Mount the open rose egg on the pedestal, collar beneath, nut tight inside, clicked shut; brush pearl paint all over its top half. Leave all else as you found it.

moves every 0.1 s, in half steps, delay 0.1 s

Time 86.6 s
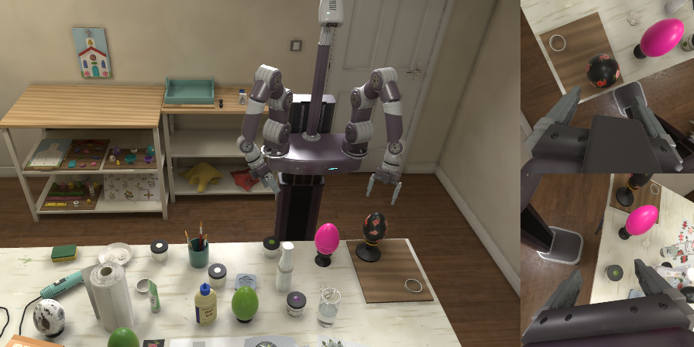C537 R524782603551584485536462415094e515673640 L636783593485595471412500547094e631673648

B484450501
B483446500
B482442500
B481438500
B480436501
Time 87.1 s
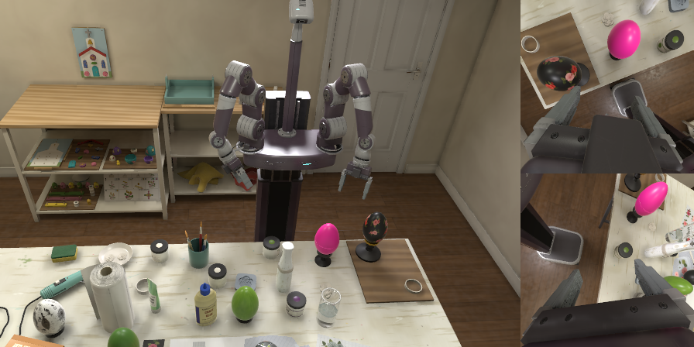C537 R494782610551584485536462415094e486673647 L606783601485595471412500547094e602673655

B479434501
B479434500
B479434500
B480435501
B480436501
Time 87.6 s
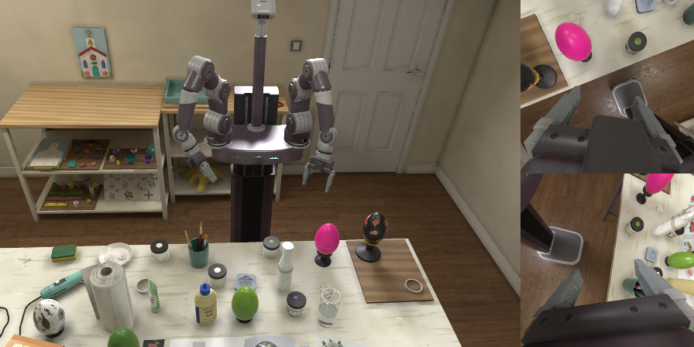C537 R456783619552584485536462415094e449673656 L569783610485595471411500546094e565673664

L503500501 B481438500
B482442500
B483445500
B484450500
B486455501
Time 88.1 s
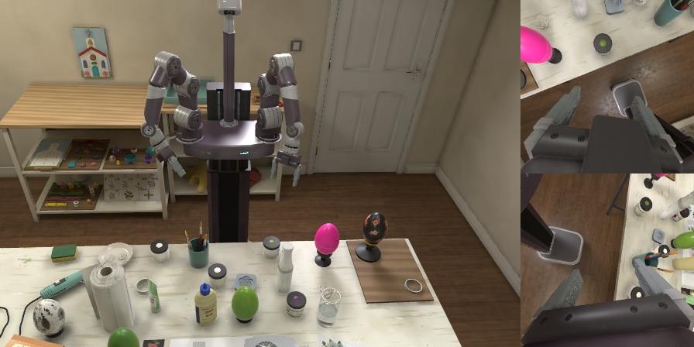C537 R423783627552584485536462415094e415673664 L535783618485595471411500546094e531673673

B488461501
B490468500
B492475500
B494482500
B496489500
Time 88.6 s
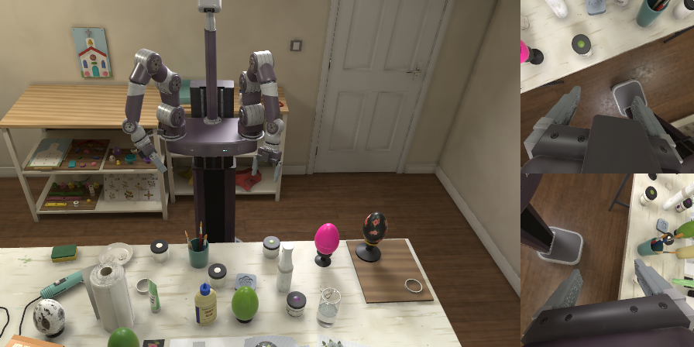C537 R404783631552584485537462415094e394673669 L517783623485595471411500546094e511673678

B499495500
B501495500
B503489500
B504481500
B506473500
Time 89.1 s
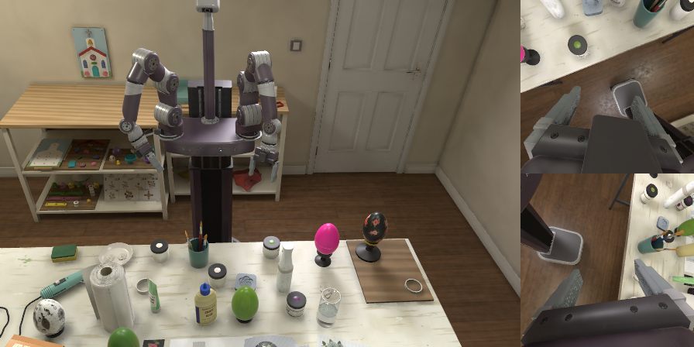C537 R401782631551585485537462415094e389673668 L513783622485594471411500546094e505673678

B507466500
B508459500
B510453500
B511448500
B512444500
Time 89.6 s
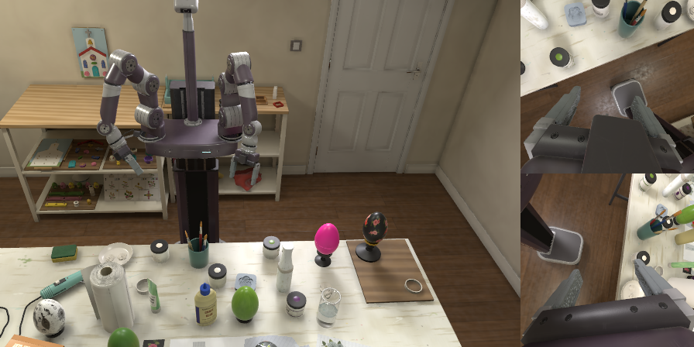C537 R378782624552584485537462415094e369673663 L491783616485594471411500546094e486673672

B513440500
B514436500
B514434500
B514432500
B514432500
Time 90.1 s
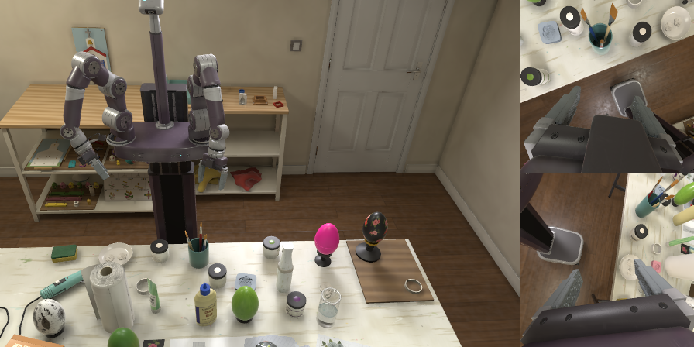C537 R344782614552584485537462415094e336673653 L456783606485595471411500546094e452673662

B514433500
B514434500
B514437500
B513439499
B512443499
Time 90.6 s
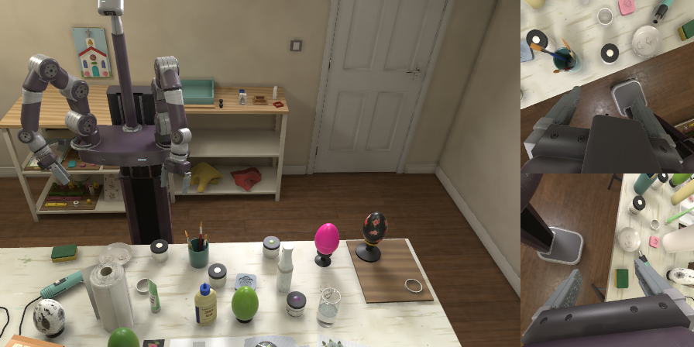C537 R307783604552584485537462415094e300673643 L420783595485595471411500546094e416673652

B512448500
B511453500
B509458500
B507464500
B505473500
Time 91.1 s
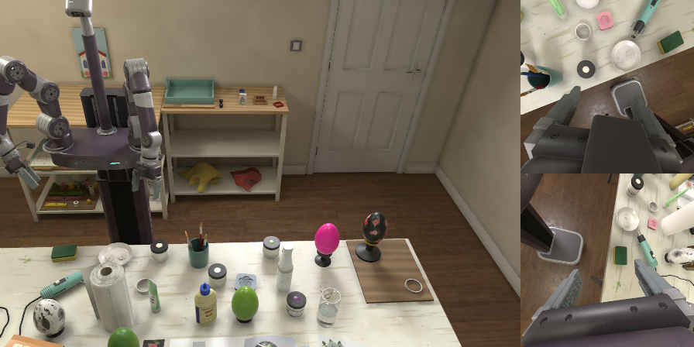C537 R281783596552584485536462415094e272673635 L393783587485595471411500546094e388673643

B504480500
B503487500
hold
hold
hold
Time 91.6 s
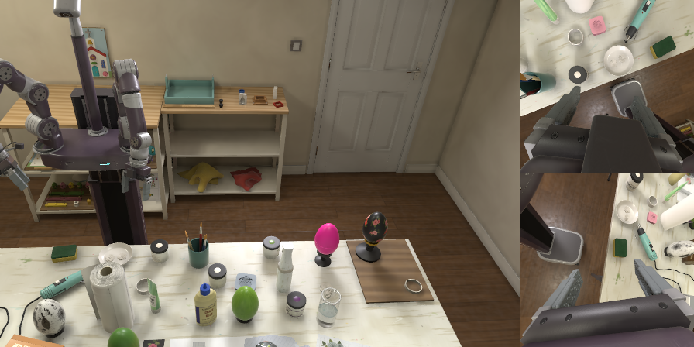C537 R273783594552584485536462415094e262673632 L386783585485595471411500546094e379673641

hold
hold
hold
hold
hold
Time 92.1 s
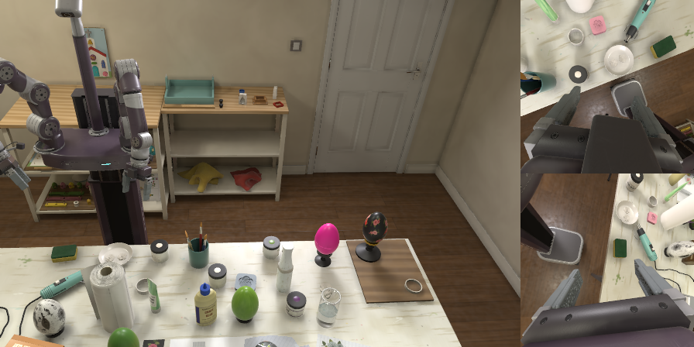C537 R274783594552584485536462415094e262673632 L386783586485595471411500546094e379673641

hold
L508510497503502498494
L513524491507506496500
L526546481513512494500
L537564472516514492500
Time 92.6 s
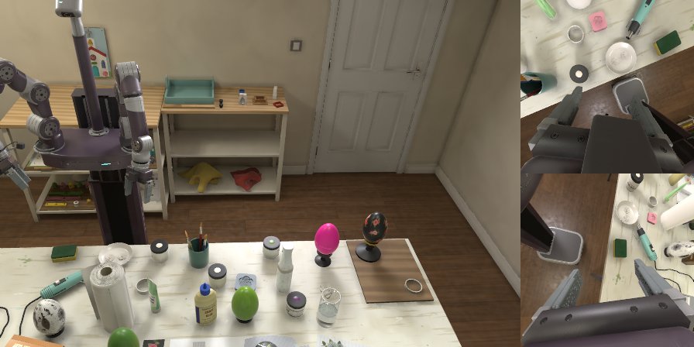C537 R274782594552584485536462415094e262673632 L388787584486596475413500549088e380674637

L544576465517516489500
L549582462517518489500
L550586463514520489500
L548584464513520487500
L545578467511518488500
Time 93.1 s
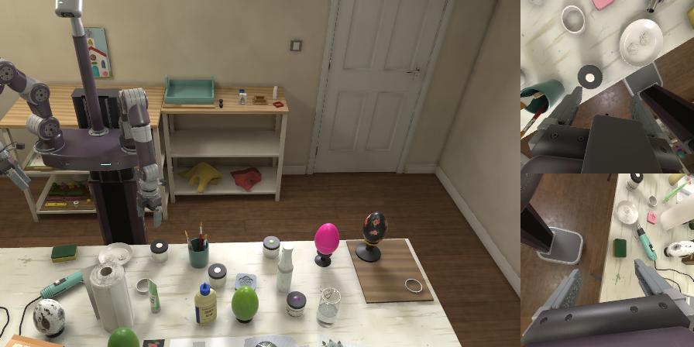C537 R274783594552584485536462415094e262673632 L401809574492599493423498564088e391689612

L540568470509516487500
L531550478505512490500
L520530487503506493500
L510512496500502496500
hold
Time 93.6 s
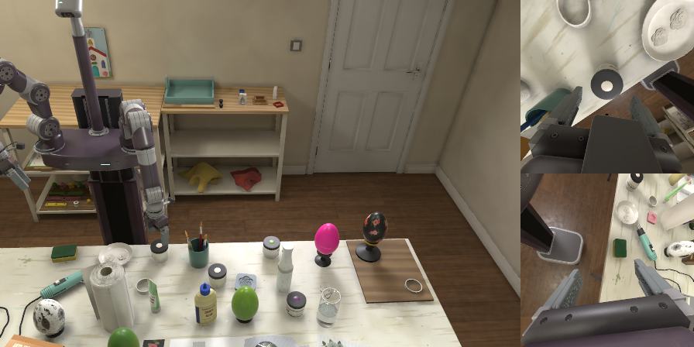C537 R274783594552584485536462415094e262673632 L409824567499600501430499572088e396705599

hold
hold
hold
hold
L497514499
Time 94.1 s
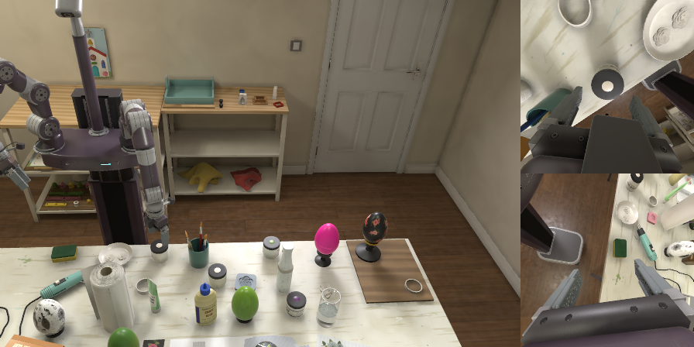C537 R274783594552584485536462415094e262673632 L409824567500600500430500572088e396705599

L497530499
L497540499
L497544499
L498540501
L499532503
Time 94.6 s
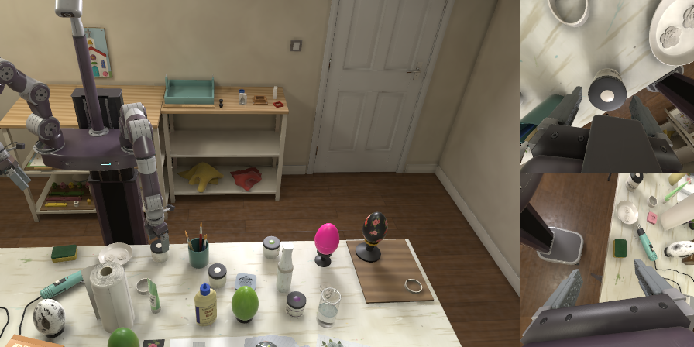C537 R274783594552584485536462415094e262673632 L408834567500600500430500572088e397712596

R494496506503498508500 L499516503
R489490512505494516500 L499504503500500500460
R480484520511486529500 L499498503500500500460
R468478525516480547500 L501496502500500500460
R458476524516476566500 L501482502500500500490
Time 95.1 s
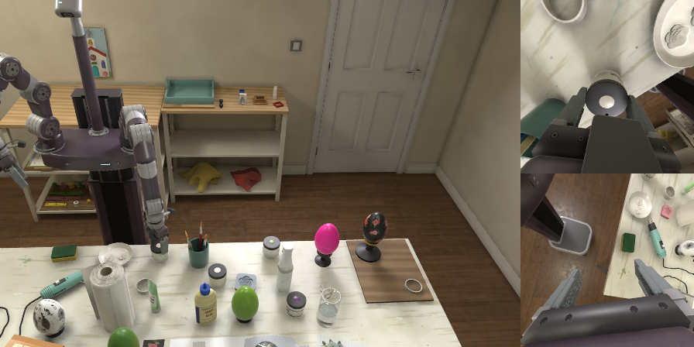C537 R270780597538592494548475416094e266670635 L408837567500600500430500572072e397716594

R452476514510472579500 L499468503498502501490
R458490486491468572500 L492462505498510501490
R472510463474464559500 L485460507500520500500
R494522447465462541500 L476456511500528500500
R539538430459458503500 L455448519500546500500
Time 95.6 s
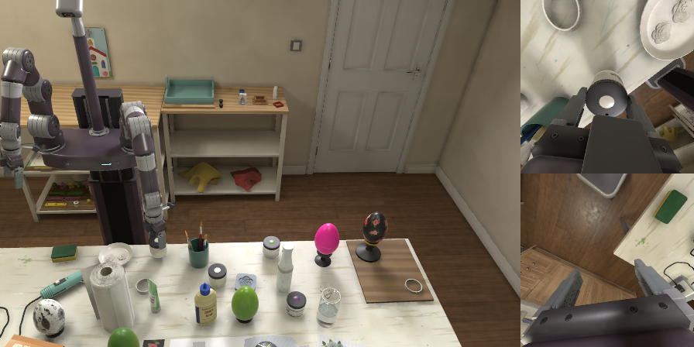C537 R262779594478597489574509434094e276667644 L407829568500600500439500579072e396710597

R578550433462462467500 L438444525502562499500
R594542461474486445500 L428448529502564499500
R596530486488506437500 L429454531500560500500
R603530501499520427500 L423456532500566500500
R614530519513532413500e481542429 L412450537501576502500e468474516
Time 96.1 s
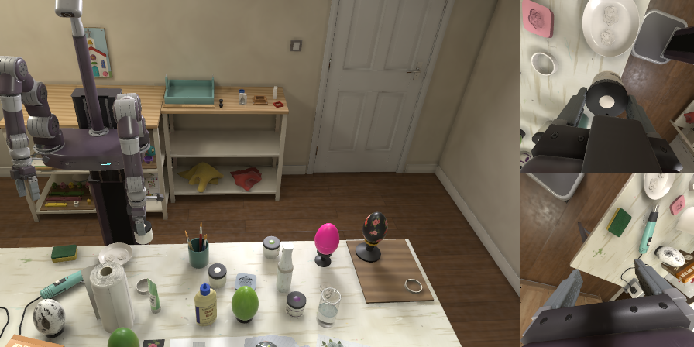C537 R284789582516592464576465445094e275670629 L389816575500600500490500600072e384696604

R611526533526536407500 L406446543501580502500e440452540
R604522540540534406500e465576404 L401446546500582500500e464474530
R590518540549526409500e456596393 L400450545500582500500
R581514538554516411500 L402450544500584500500
R570512536556510412500 L405450544503584501500
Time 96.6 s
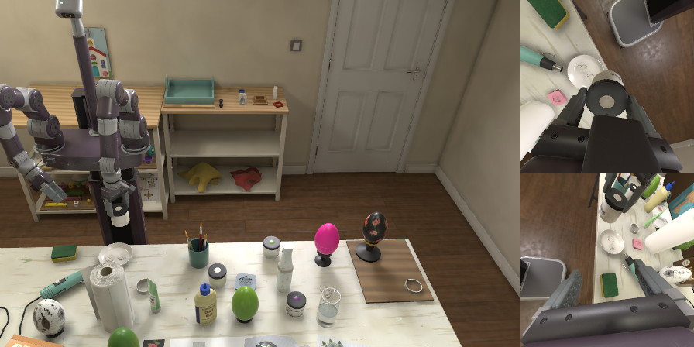C537 R312796590575563477515452414094e268687605 L364802586501600499563500578072e368682615

R560508535554502418500 L406452546503582501500
R547504532549498428500 L415456542501574502500
R534504528541496441500 L431462537499560503500
R525504520530496457500 L450472530501544502500
R515502512519498474500 L469482518501530502500
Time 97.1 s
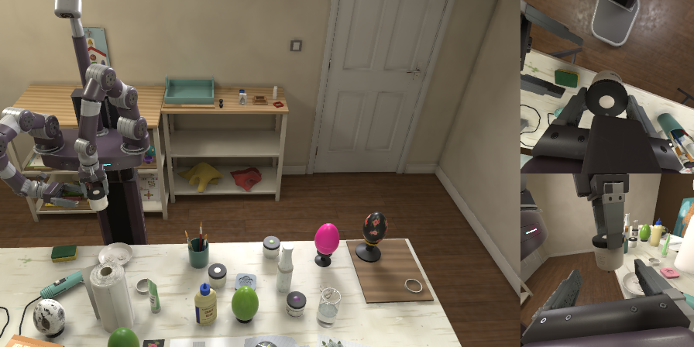C537 R325798598599509494495493400094e262723582 L342791596501600500598499521072e358674630

R509500506509498485500 L484490508501516502500
hold
hold
R500498504
hold
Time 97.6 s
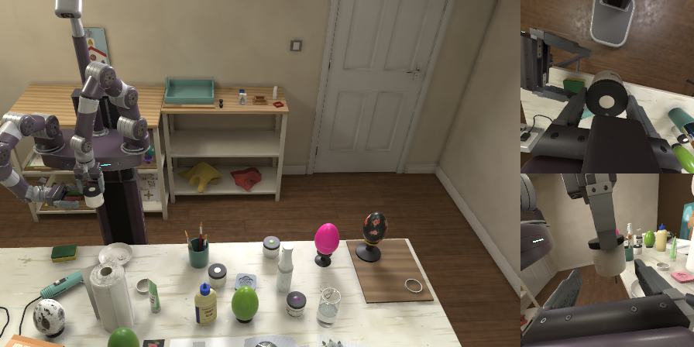C537 R326798598600500496496500400094e263732580 L339789598500600500599500511072e356673632

R508498502
R521496499
R538496497
R556494495501502502500
R563494495
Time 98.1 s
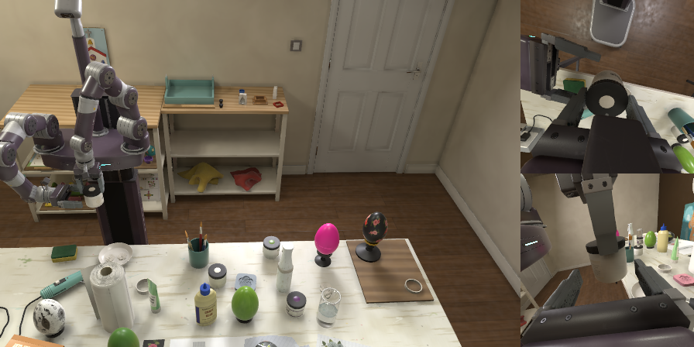C537 R332798598600500496496500400094e270732579 L338789598500600500599500511072e356673632

R556496498
R544496498
R533498500
R522498500
hold
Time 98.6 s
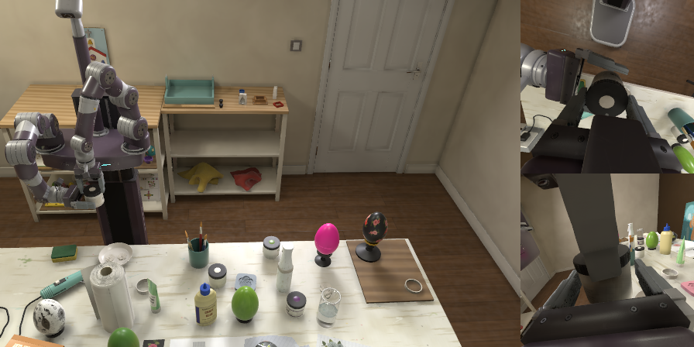C537 R345797597600501495495500400094e288730580 L339789598500600500599500511072e356673632

hold
R499498503499500498460
R500498504499500498460
R500500504500500500460
R499500503500500500490
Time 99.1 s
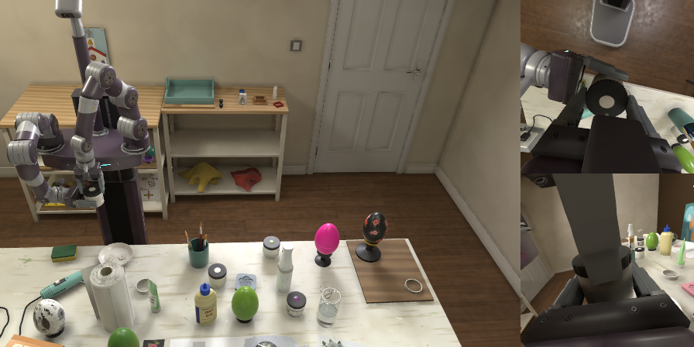C537 R345797597600500495495500400073e290730580 L339789598500600500599500511072e356673632

R501498502500500500490
R501498502500500500490
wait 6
R500498504
hold
hold
hold
L498498501498474501500
L498498501498446501500
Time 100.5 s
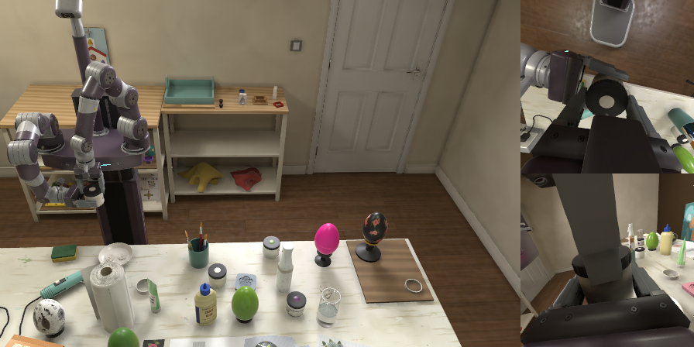C537 R345797597600500495495500400073e290730580 L339789598500600501599500511072e356673632

L500498500498430501500
L500498500498432501500
L499498503500456500500
hold
hold
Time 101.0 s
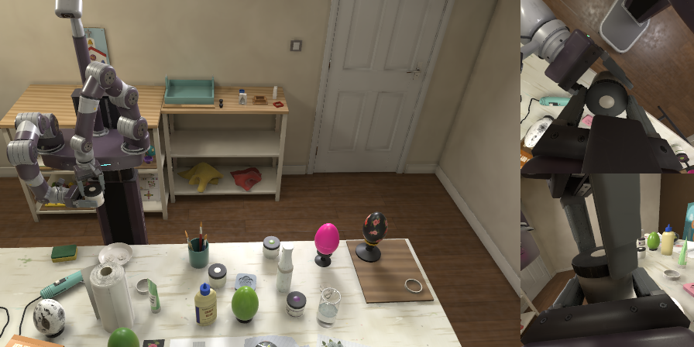C537 R345797597600500496496500400073e290730580 L339789598500600500583499556072e356673632

L500498500498450501500
L500496500499402503500
L498496501501388502500
L498496501500388500500
L498496501500386500500
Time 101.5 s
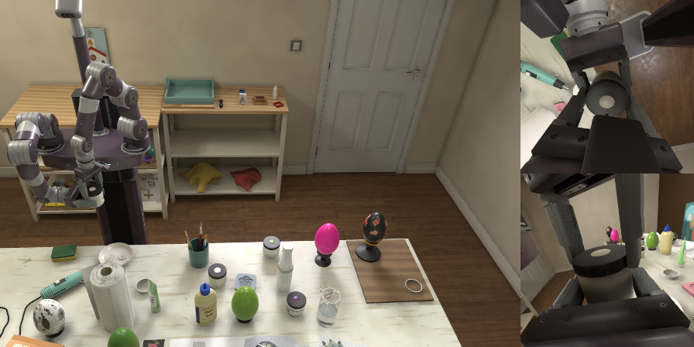C537 R345797597600500495495500400073e290730580 L338789598500600501537499593072e357673632

L498496501499386503500
L499496503499388503500
L499496503501386502500
L499496503501386502500
L499496503499386503500
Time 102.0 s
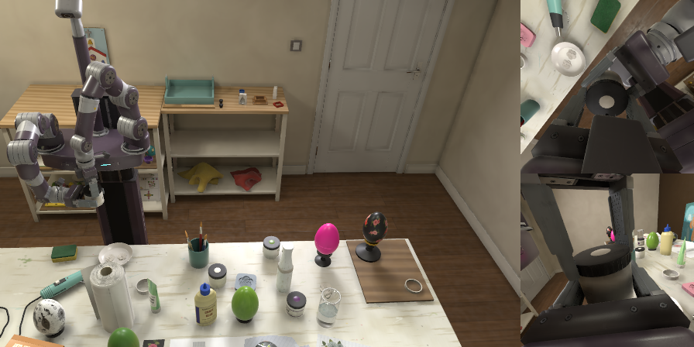C537 R345797597600500495495500400073e290730580 L338789598500600500435500576072e357673632

L499496503499388503500
L499494503501388502500
L499494503501386502500
L498496501499384503500
L497496502499384503500
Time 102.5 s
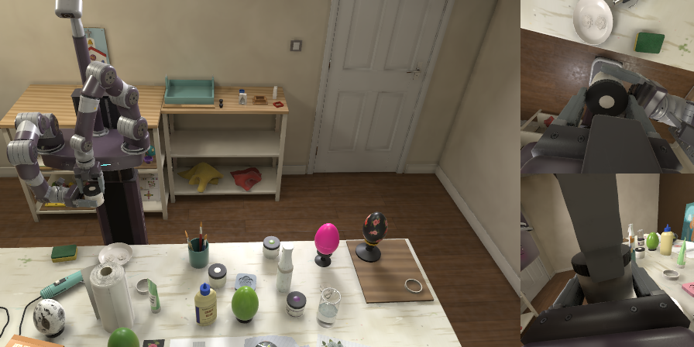C537 R345797597600500495495500400073e290730580 L339788598500600500402500478072e357673633

L497494502499386503500
L497494502499388503500
L498494501499388503500
L498494501499386503500
L498494501498386501500
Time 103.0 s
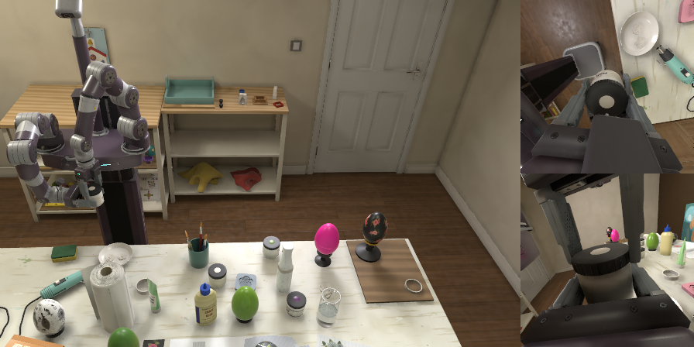C537 R345797597600500495495500400073e290730580 L339788598501600500475501403072e357673633

L498494501498388501500
L498494501499394503500
L499492503501434502500
L499488503500478500500
hold
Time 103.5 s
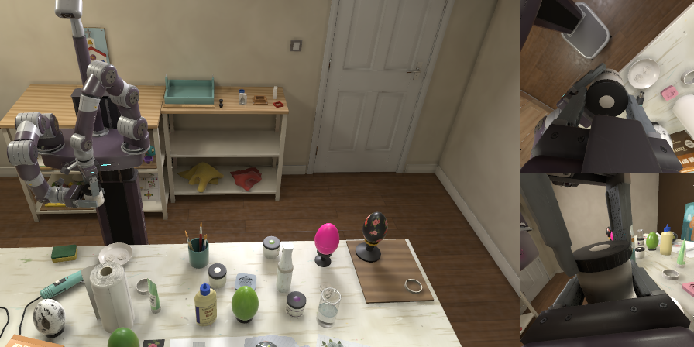C537 R345797597600500495495500400073e290731580 L338787598500600500563500422072e357673634

L499496503
hold
hold
L501484502
L506470501
L530464495501506502500
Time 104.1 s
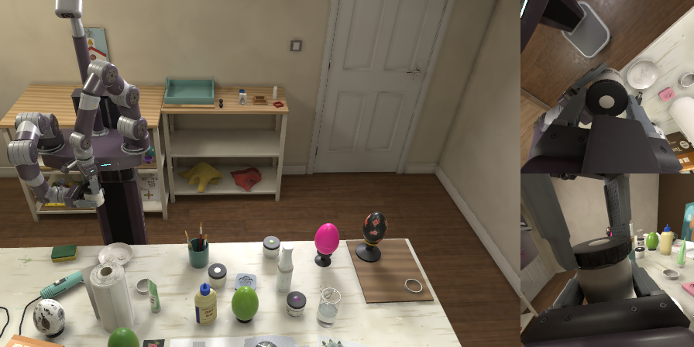C537 R345797597600500495495500400073e290731580 L338785597500600500564500423072e358672635

L560468486504514502500
L585492474506516501500
L597516466506516498500
L598536464504516495500
L593552464501516494500
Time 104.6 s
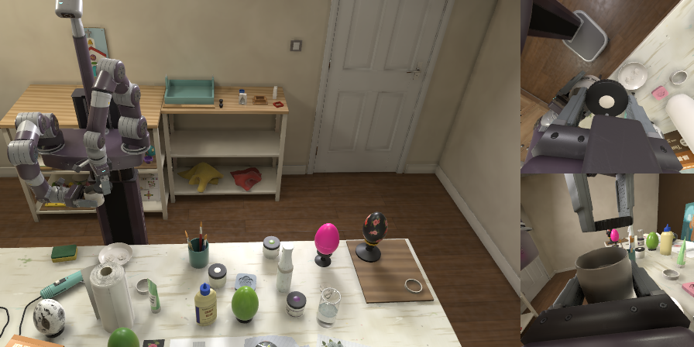C537 R346797597600500495495500400073e290731580 L355781592498600505555505417072e366671634

L587562466500516496500
L586566467501514497500
L583570466499514498500
L578574467496514498500
L575578469496514498500
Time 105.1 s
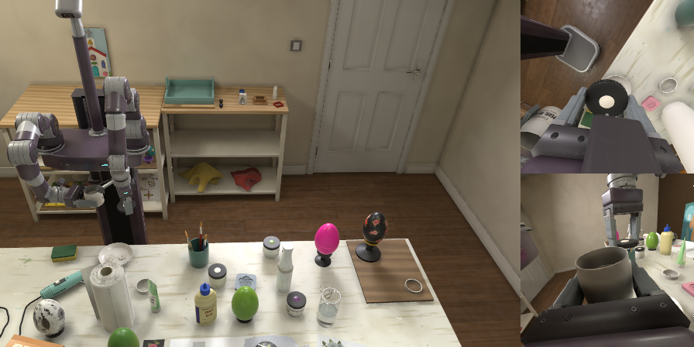C537 R345797597600500495495500400073e290730580 L379798581499600507543506410072e375681615

L572578468496514498500
L569582470496514498500
L566586470494514499500
L563590472493514500500
L556592476494514499500
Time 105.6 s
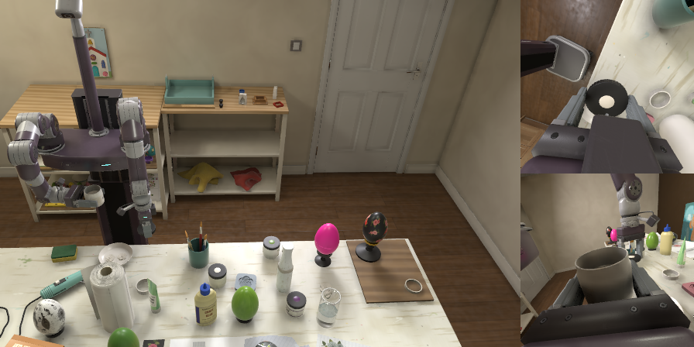C537 R346797597600500495495500400073e290730580 L398820572499600504531504405072e389700600

L541594483494512499500
L530594488494510499500
L515580493
L503562501
L498542504
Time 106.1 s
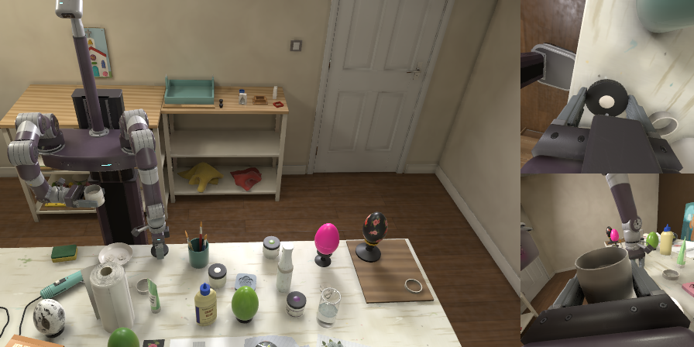C537 R346797597600500495495500400073e290730580 L409845567499600501522501402072e399723592

L498526504
L498512501
hold
hold
L498498501500500500514
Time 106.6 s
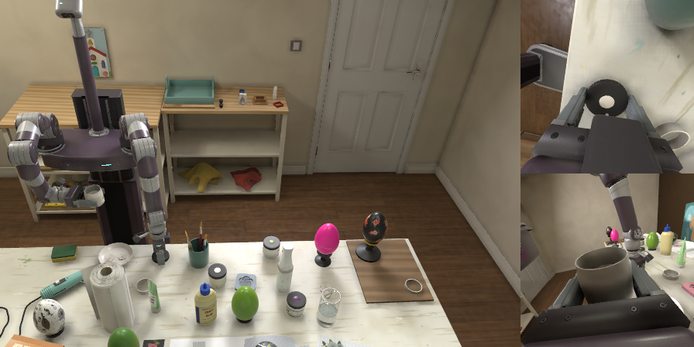C537 R346797597600500495495500400073e290731580 L409852567500600501522501402072e399729590

hold
hold
hold
L498496504
L498482504
L499464503
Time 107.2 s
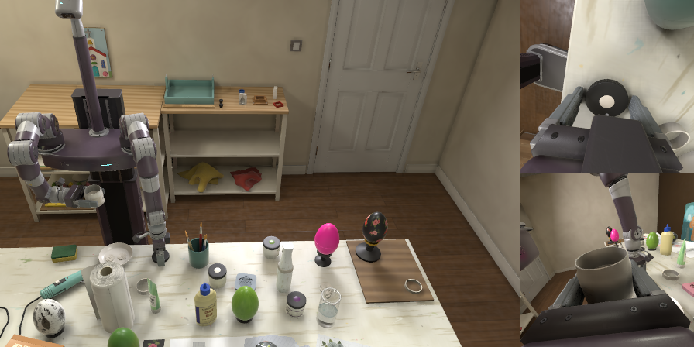C537 R346797597600500495495500400073e290731580 L409852567500600501522501402086e399729590

L500442504505502492500
L505428508510502482500
L515426519511500465500
L526426526501500457474
L529428531471494485500
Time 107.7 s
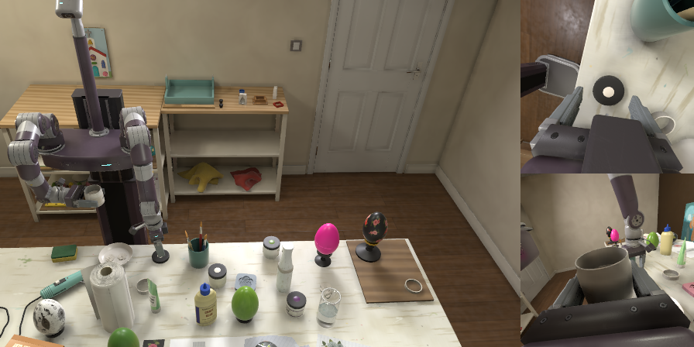C537 R346797597600500495495500400073e290731580 L411837569514599506521503402086e393716593

L524432542445484521500
L515438550432474546500e566440614
L510440548431466556500
L505438544434458561500
L506436539436450563500
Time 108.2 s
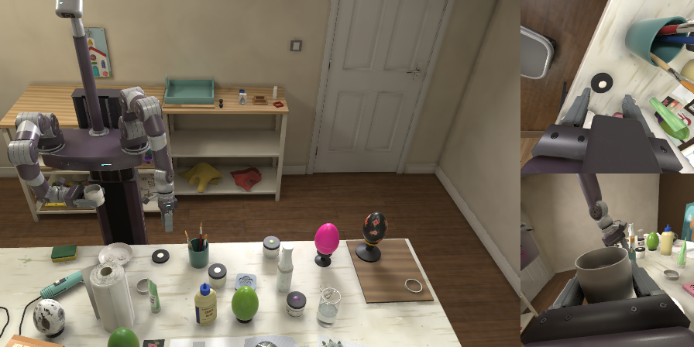C537 R346797597600500495495500400073e290731580 L416819580498592461544465417060e404699619

L506436539438448563500
L511434543439446560500
L512436545442448558500
L512440542446452553500
L513450535454458543500
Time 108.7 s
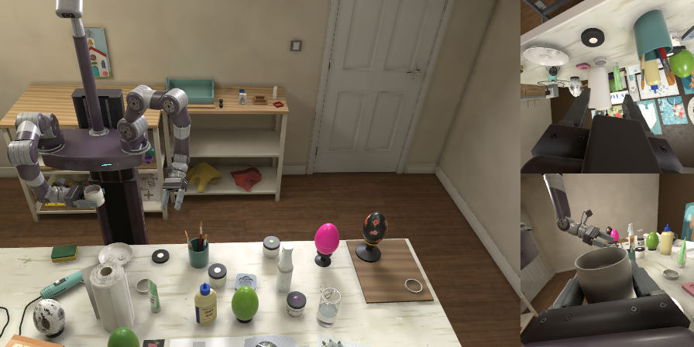C537 R346797597600500495495500400073e290731580 L418801590489549414592473473060e424703642

L510462527465468534500
L506474520475478523500
L503484512485486514500
L502492506493494507500
hold
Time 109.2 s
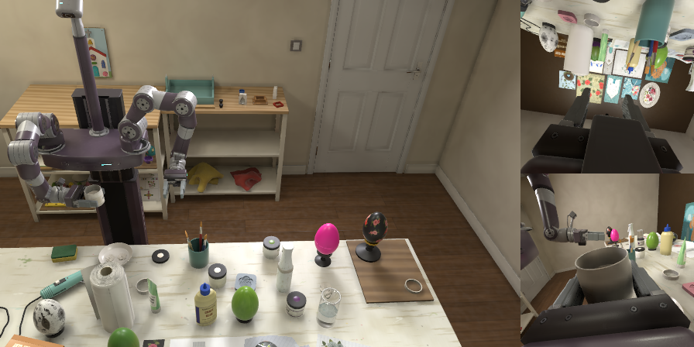C537 R346797597600500495495500400073e290731580 L421791597504521402600499504060e430711653

hold
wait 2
L497498502
L494498502
hold
hold
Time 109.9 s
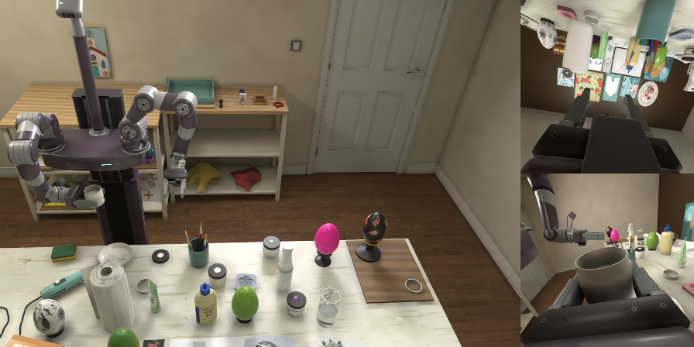C537 R346797597600500495495500400073e290731580 L421791597504520402600500504060e431712653

hold
L503510493499496498484
L510524479497494495500
L522542460493490493500
L531560445491484489500
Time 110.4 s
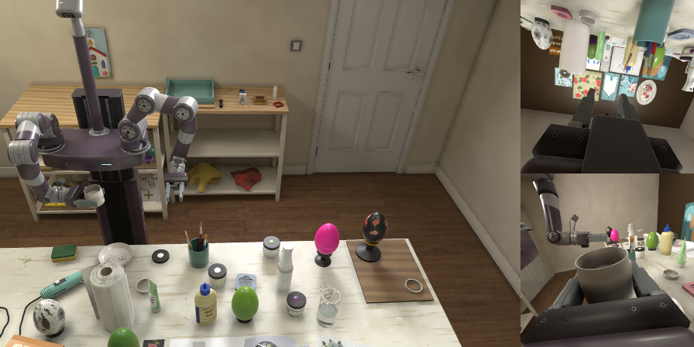C537 R346797597600500495495500400073e290730580 L423795593508518402600498508044e432716650

L537572436489480486500
L541576434489476483500
L537574436489476483500
L531564445489478483500
L523546462491482487500
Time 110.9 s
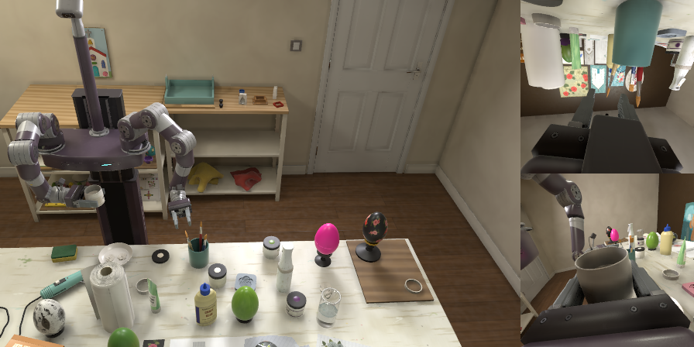C537 R346797597600501495495500400073e290730580 L434816575527505404596486526044e430743627

L514530477495488492500
L505512490
L499502498502496499500
hold
hold
